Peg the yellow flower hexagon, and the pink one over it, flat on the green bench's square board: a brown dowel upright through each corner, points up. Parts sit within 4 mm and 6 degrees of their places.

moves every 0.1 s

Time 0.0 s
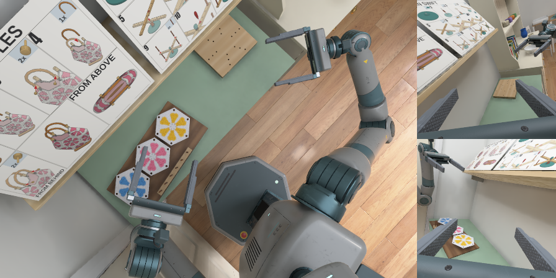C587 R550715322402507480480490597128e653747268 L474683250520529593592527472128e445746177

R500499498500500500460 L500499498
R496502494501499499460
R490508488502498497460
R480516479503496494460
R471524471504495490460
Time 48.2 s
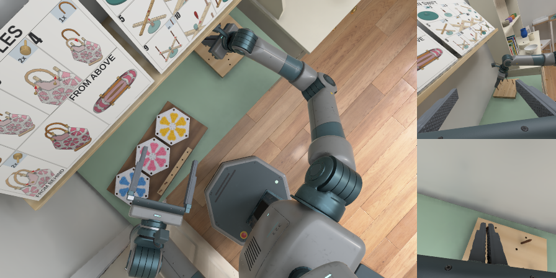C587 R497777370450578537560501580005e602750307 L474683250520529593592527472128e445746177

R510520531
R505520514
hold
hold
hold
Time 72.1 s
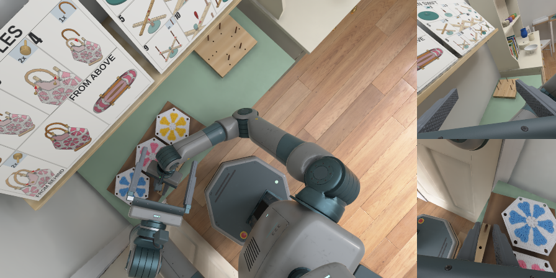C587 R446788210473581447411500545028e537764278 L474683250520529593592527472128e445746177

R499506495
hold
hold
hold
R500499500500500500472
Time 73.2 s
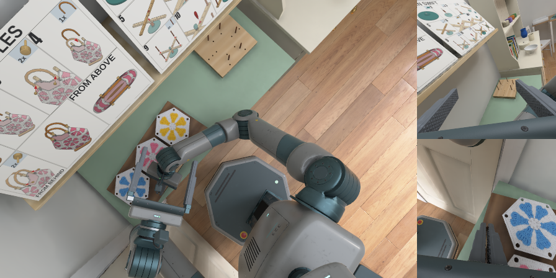C587 R445789209473580446411500545004e537765277 L474683250520529593592527472128e445746177

R501489499
R501480500
R500470501501503500500
R501465504501508500500e492495502
R507470520500514500500e507499508
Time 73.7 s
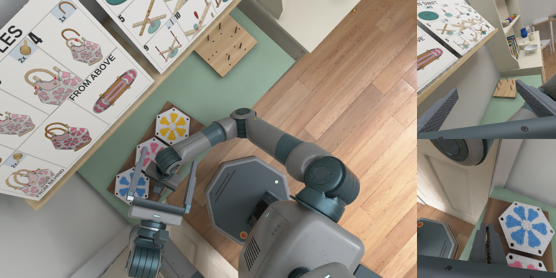C587 R445781210471580448412500548005e534762279 L474683250520529593592527472128e445746177

R514479539500519500500e525503516
R520489556500521500500e540504525
R523495564500522500500e548504527
R524498568500523500500e551503527
R524499569500523500500e552501526
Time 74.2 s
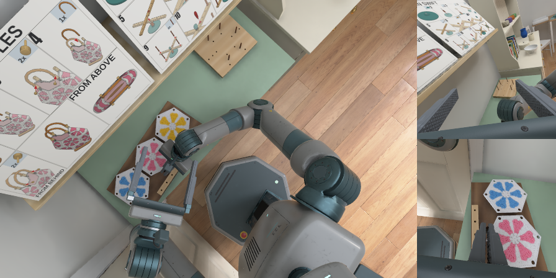C587 R453776231457580459431500572005e550764287 L474683250520529593592527472128e445746177

R524499568500523500500e552499524
R524499568500523500500e551496521
R525499569500523500500e550494519
R525500569501523500500e549493517
R525500569501523500500e547492516
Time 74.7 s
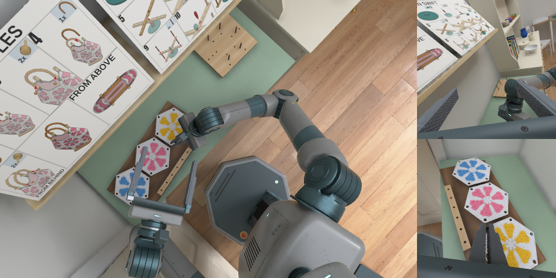C587 R465776264445580477461500592005e572763296 L474683250520529593592527472128e445746177

R525500569501523500500e545491513
R526499569500523500500e543490512
R526499570500523500500e541490509
R526499570501523500500
R526499570501523500500
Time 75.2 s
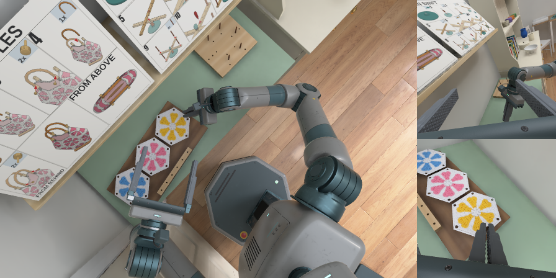C587 R476776293440580496494501600005e592759301 L474683250520529593592527472128e445746177

R527499569501523500500
R527499569501523500500
R527499569501523500500
R527499569501523499500
R528498569500523499500
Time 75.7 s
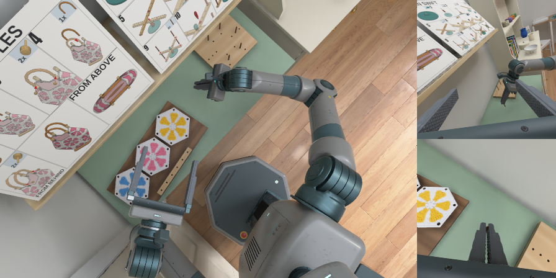C587 R488776323442580516527501596005e604754303 L474683250520529593592527472128e445746177

R528498569501523500500e512495501
R528498569501523500500
R528500568501523500500
R527504565501523500500
R525510557501521500500
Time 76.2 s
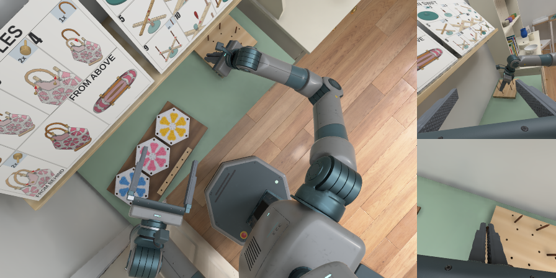C587 R500777352450580533557501582005e609751303 L474683250520529593592527472128e445746177

R518517540501514499500
R511521522
R504517508
R501509501500501500500
hold
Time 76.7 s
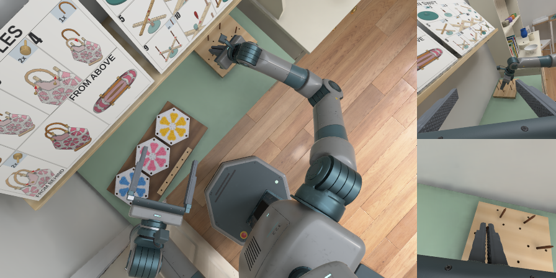C587 R504783360454580538564500577005e610753302 L474683250520529593592527472128e445746177

R500500498
hold
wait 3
R500498497
hold
hold
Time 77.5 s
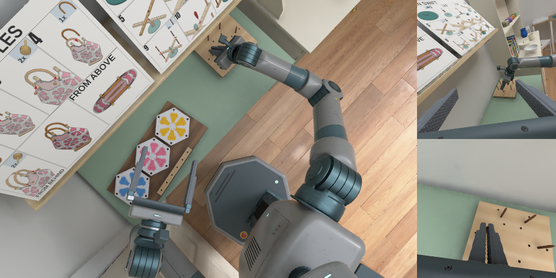C587 R504784360454580538564500577005e609753301 L474683250520529593592527472128e445746177

R500498499
R500498499
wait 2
R500499499
R500501499
R499502499
R500503499
R500503499
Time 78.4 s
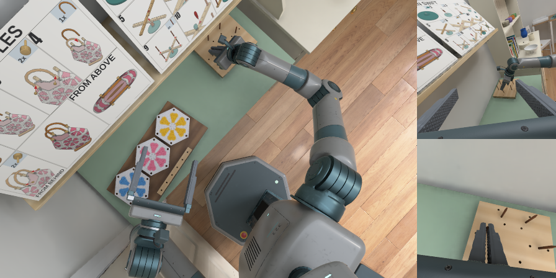C587 R503784360454581538564500577005e609753301 L474683250520529593592527472128e445746177

R500503499
R500502499
R501502499
R501502499
R501504499
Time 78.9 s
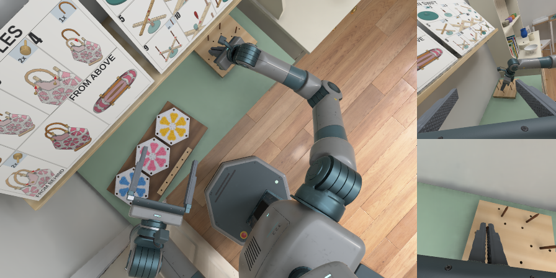C587 R503786360454581538564500577005e609754301 L474683250520529593592527472128e445746177

R500505499
R500506499
R500505499501500500500
R500505499
R501506499
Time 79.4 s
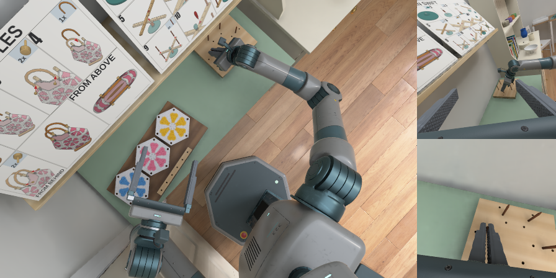C587 R503789360454580538564500577005e609755300 L474683250520529593592527472128e445746177

R500506499
R500505499
hold
hold
hold
